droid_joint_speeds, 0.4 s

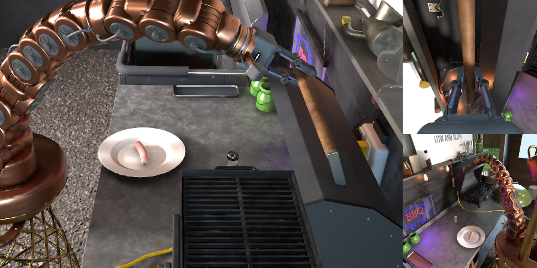R joints 20 12 8 7 23 20 52, 755 -301 529, 89 1 -45, -45 0 -89, 17. Torso joints 622. Camera 513 -1240 995, 5 84 -54, 100 -3 3

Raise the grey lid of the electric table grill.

[-0.01, 0.02, 0.00, -0.03, 0.01, 0.02, 0.03, 0.61, 0.000]
